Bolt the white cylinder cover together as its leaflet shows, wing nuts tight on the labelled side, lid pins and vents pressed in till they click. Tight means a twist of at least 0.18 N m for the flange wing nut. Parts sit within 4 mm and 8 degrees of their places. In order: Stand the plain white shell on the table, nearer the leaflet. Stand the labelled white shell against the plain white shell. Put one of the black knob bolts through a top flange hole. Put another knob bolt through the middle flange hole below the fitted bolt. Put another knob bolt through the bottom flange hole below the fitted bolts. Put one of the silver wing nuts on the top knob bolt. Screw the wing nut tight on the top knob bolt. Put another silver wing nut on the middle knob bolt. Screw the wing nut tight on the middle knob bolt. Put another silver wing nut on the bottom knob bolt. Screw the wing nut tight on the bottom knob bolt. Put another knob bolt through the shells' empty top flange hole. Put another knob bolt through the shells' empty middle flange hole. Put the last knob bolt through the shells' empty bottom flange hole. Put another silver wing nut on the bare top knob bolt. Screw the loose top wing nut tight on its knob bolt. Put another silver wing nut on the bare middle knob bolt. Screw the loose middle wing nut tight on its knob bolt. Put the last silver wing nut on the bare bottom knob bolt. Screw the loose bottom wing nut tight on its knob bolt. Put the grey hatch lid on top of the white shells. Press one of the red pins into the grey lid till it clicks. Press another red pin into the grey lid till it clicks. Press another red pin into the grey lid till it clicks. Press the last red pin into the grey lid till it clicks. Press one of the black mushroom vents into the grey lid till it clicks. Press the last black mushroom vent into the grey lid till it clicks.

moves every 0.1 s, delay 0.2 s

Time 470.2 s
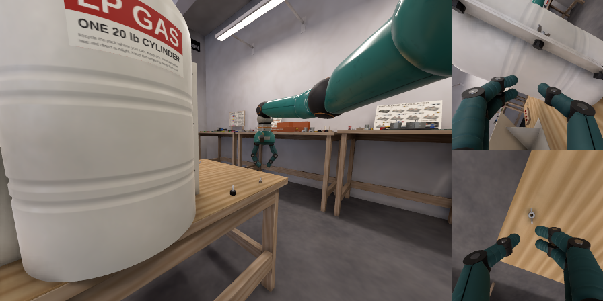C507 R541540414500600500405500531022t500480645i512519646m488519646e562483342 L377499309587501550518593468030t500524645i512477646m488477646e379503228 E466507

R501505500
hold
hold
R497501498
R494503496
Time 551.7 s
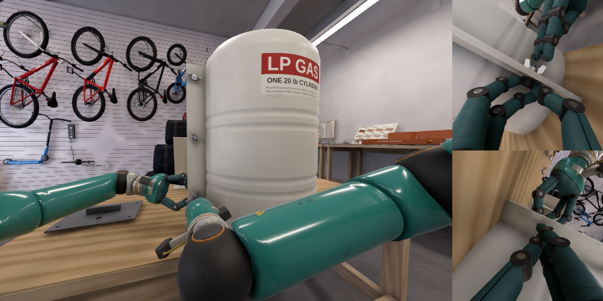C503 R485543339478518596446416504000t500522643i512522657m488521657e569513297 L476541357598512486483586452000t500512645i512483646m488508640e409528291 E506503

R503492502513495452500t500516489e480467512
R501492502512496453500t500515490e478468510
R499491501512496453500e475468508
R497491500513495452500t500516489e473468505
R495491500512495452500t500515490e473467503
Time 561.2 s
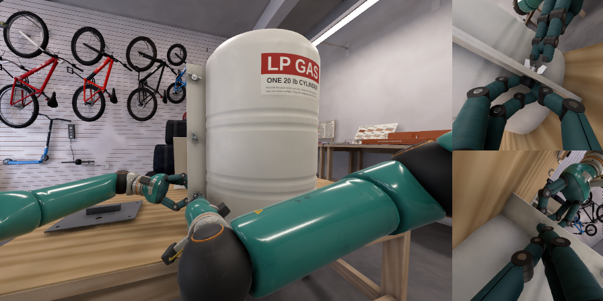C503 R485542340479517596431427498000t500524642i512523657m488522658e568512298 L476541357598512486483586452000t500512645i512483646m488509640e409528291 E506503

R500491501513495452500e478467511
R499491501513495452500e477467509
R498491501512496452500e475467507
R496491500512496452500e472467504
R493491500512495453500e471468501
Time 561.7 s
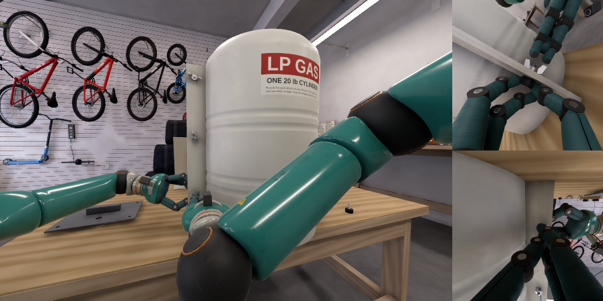C503 R487538341482509598403513481000t500524642i512523657m488522658e558493304 L476541357598512486483586452000t500512645i512483646m488509640e409528291 E506503

R493492501512496455500e471470499
R495496504507498472500
R497499507501500495500
R500504508494502521500
R504507508489504542500e525528501
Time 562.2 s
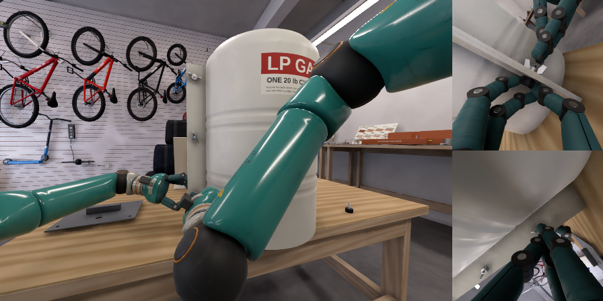C503 R484534342479503598444581485000t500524642i512523657m488522658e544478305 L476541357598512486483586452000t500512645i512483646m488509640e409528291 E506503

R506509505486505550500e530532499
R505510501486505552500e530533497
R503510500486505552500e527536494
R502510499486506552500e525537491
R500510499486506552500m500489499e522536488
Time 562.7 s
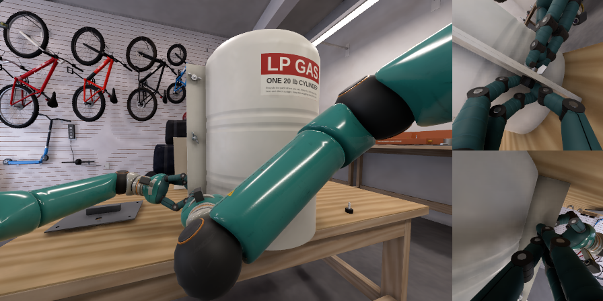C503 R485537344482509598404521480000t500524642i512521657m488524658e556491305 L476541357598512486483586452000t500512645i512483646m488509640e409528291 E506503

R498509499486506552500m500489499e519535486
R496508499486506552500e516535484
R495506499487506552500e514534482
R494504499487506552500i500494500m500485498e512533480 Lt500479491i500535479
R494502500487506548500i500494499m500481498e509530481
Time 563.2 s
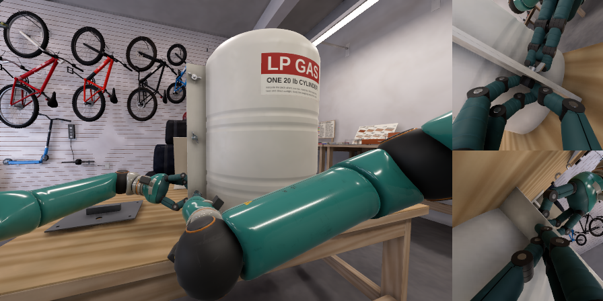C503 R484542343480518596431428499000t500524642i512519657m488528658e567511298 L476541357598512486483586452000t500512645i512483646m488509640e409528291 E506503

R496499501492504532500t500516489i500494499m500476497e505519488
Rt500515489i500491498m500469496e502506496
Ri500493499m500466495
Rt500516488i500492499m500463494
R502500502500500498500t500517488i500492499m500462493 Lt500484493i500527486m500506496
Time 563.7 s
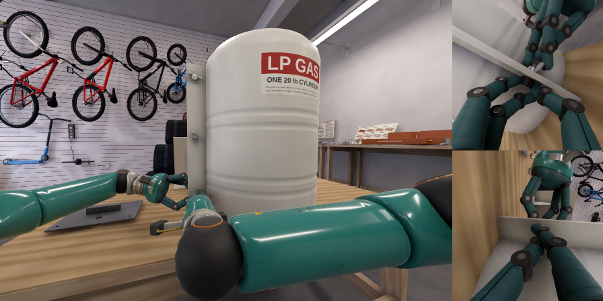C503 R481543342474520595489402518000t500522643i512513655m488535658e570523291 L476541357598513486482586452000t500512645i512483647m488508640e409528291 E506503

R505499502505498480500t500516489i500492499m500459492 Lt500495498i500510496m500502499
R508499502511497461500i500491499m500457491e494476516 Lt500501500i500499500m500499500
R510498498513496453500t500516488i500489498m500456490e491469519 Lt500502500i500498500m500498500
R510497494511496454500t500515490m500456488e491471516 L500500500t500503500i500497499m500497500
R508497492507498470500t500517488m500457487 L500500501t500504500i500497500m500495501
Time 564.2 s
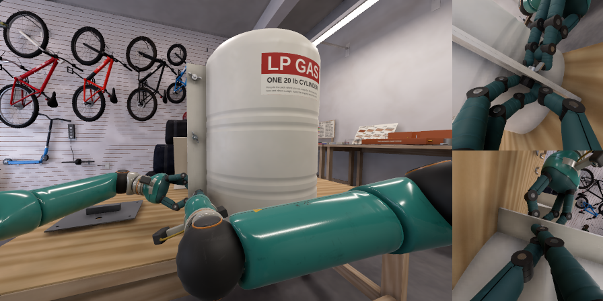C503 R482543343476518595460409507000t500522643i512514657m488529658e569518294 L476541357598512486482586451001t500512645i512481647m488508640e409528291 E506503

R504498490t500516489i500490498m500472493 Lt500509500i500491499m500479504
R499492484t500517488i500492498m500491499 Li500494500m500477505
R496487477t500516489m500496500 L499500500t500508501i500498500m500478505
R495483474t500517488i500492498m500494499e490498502 L495500500t500507501i500503500
R495482474t500515489i500495499m500494499e488497502 L489499501t500506501i500504500m500492502
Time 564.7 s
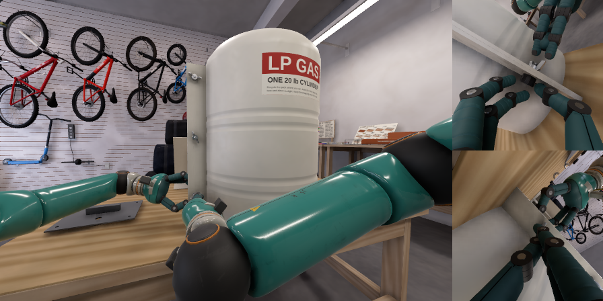C503 R485540337480516597425434496000t500522643i512517657m488519657e567510298 L476541357598511486483586451020t500520644i512473647m488492643e409528291 E506503

R495485479i500496499 L481498503t500505501
R496491486t500514490m500491499 L477497505t500501500
R498496494t500515489m500490499 L480498504t500498500
Rt500514490 L487498503
R500499500i500494499m500491499 L493499502
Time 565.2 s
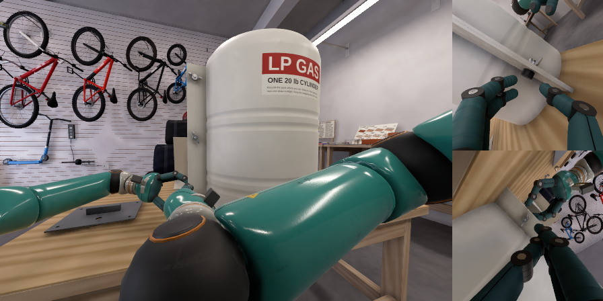C503 R483532325480517597425434496000t500523642i512519657m488524658e562510299 L469540359598511486483585451032t500527646i512477647m488478647e408526292 E506503

Rm500490499
R500500500
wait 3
Rt500509494i500497500m500493499
Rt500484508i500513501m500508500
Rt500451514i500533498m500525497
Rt500419509i500547493m500539493
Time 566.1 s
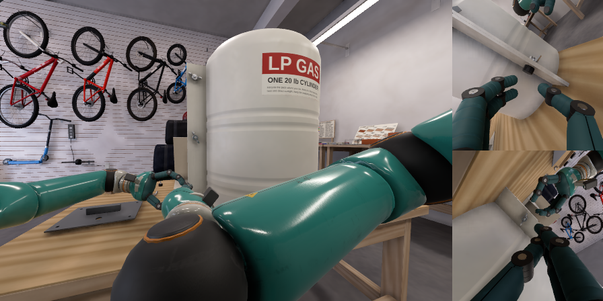C503 R483532325480516597425434496000t500524642i512519657m488525658e562510299 L465540359598511486483585451030t500524645i512477647m488478647e407524293 E506503

Rt500420499i500546490m500539491
Ri500529491m500529491
Rt500475492
Rt500487494
hold
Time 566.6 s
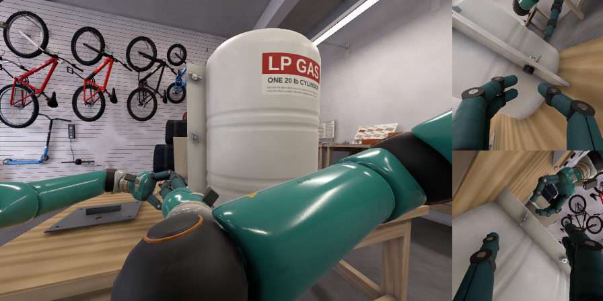C503 R483532325480516597425434496113t500438652i512568649m488567650e562510299 L465540359598511486483585451030t500524645i512477647m488478647e407524293 E506503

R497498500t500504497i500492499m500493499 L496500499500500501500t500502500i500498500m500497500
R492494499498498501500t500510499i500488500m500488500 L490499498500499503500
R484487499497496502500t500511499i500490499m500490499 L478498497500498507500m500498500
R476480498496494504500t500509499i500490499m500490499e490489505 L466497495500497511500
R469472496494491506500t500507500i500489500m500489500e489485506 L455496493500496515500e464483485
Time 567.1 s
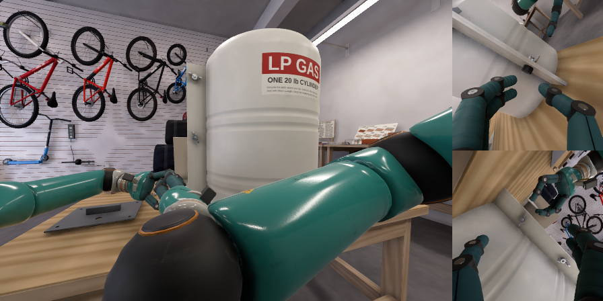C503 R481531325479517596426433496116t500433646i512565647m488566647e561510299 L463540359598513487482585451033t500526646i512476647m488476647e405524292 E506503

R465464494492488508500t500506500i500488500m500488500e491483506 L446495491500495518500e460477482
R467457492492485511500t500506500i500488500m500488500e499482506 L442495491500495519500e463474482
R474454490492483514500t500507500i500488500m500488500e509482506 L442495491499495519500e467472483
R486453491493481516500t500507500i500488500m500488500e525485505 L442495491499495519500
R500452491494479518500t500508500i500488500m500488500e542488501 L442495491499494519500
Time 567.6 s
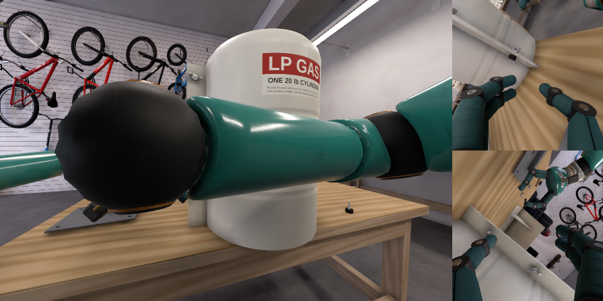C503 R464514322458524588436423491087t500445645i512549647m488549647e557502302 L437538355591541494462577448034t500526646i512475647m488475647e387514284 E506503

R516457492494479519500t500509500i500488500m500488500e559492495 L442496491498494519500
R531465494495480518500t500509500i500494500m500494500e573495485 L442495491498494519500
R543475497495482516500t500509500i500495500m500495500e581499473 L442495491498494519500
R550485498496484514500t500512500i500496500m500496500e582498462 L442496491498494519500
R554496500496487511500t500504500i500499500m500499500e577494454 L442497492497494519500
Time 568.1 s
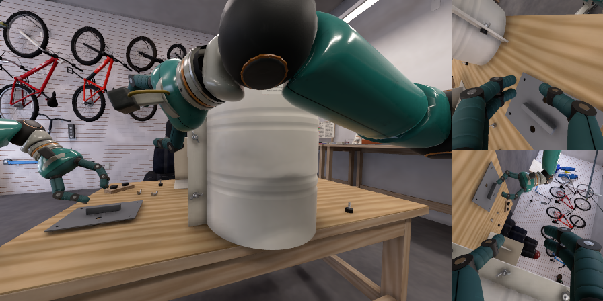C503 R467490316424514563469406484058t500457646i512532647m488532647e582496301 L404536350571571502444558441034t500526646i512475647m488475647e373498275 E506503

R556503501496489509500t500503499i500495499m500495499 L442496492497493519500
R556508501495489507500t500503500i500499500m500498500 L443496492497493519500
R556512501495490506500t500503500i500499500 L443497491497493519500
R556515501494492505500t500506499i500497499m500497499 L443497492497493519500
R557517501494492504500t500501500i500499500m500499500 L442497492496493519500
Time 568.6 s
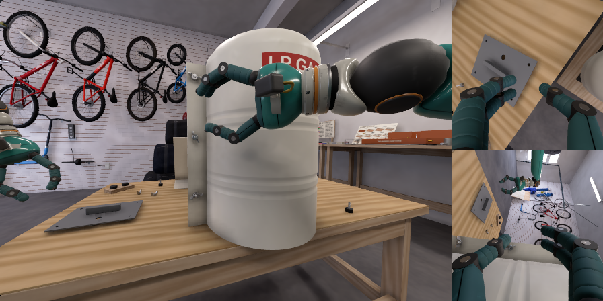C503 R496487316409502541492401488044t500466645i512527646m488528646e622492275 L371534345540591505435532431034t500526646i512475647m488475647e369484271 E506503

R557518500493492503500t500503500i500498500m500498500 L445497493496493518500
R556520499493493502500t500501501i500502501m500502501 L452498494497494515500
R556520498492494502500m500502500 L463499495498495512500
R556520497491494502500 L476499497499496509500
R556520496491494502500 L486500499499498505500
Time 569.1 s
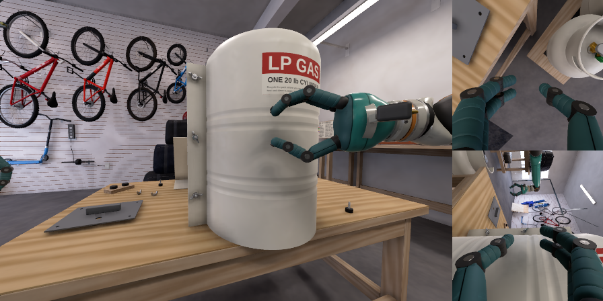C503 R527495315404500527500400500038t500471645i512526646m488526647e637480249 L340533341509600501438507422034t500526646i512475647m488475647e370479274 E506503

R556520496490494502500
R556520495489494502500 L500501501500500501500
R556519493489495501500
R552517492489496501500
R546514493489496501500
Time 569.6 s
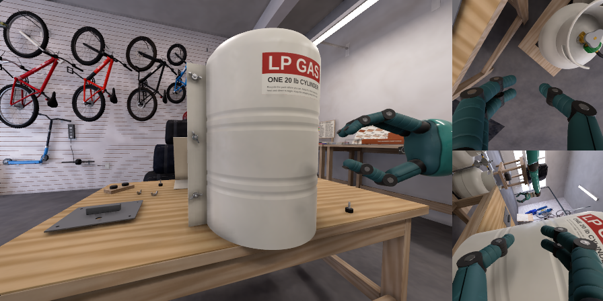C503 R557505312401500516503402518040t500471646i512528647m488528646e639472240 L332533340500600500441500419034t500526646i512475647m488475647e371479276 E506503

R536511495491497501500
R523508496494498501500
R513506498
hold
R501501500499500500500
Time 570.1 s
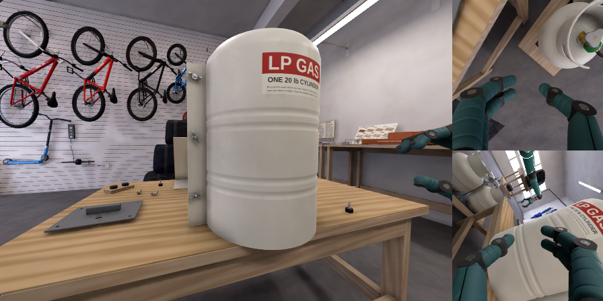C503 R579510308400500510503406535040t500471646i512528647m488528646e640472238 L332533340500600500441500419034t500526646i512475647m488475647e371479275 E506503

hold
hold
L500495500503500499500
L500489499506500498500
L499484498509500497500e490483479
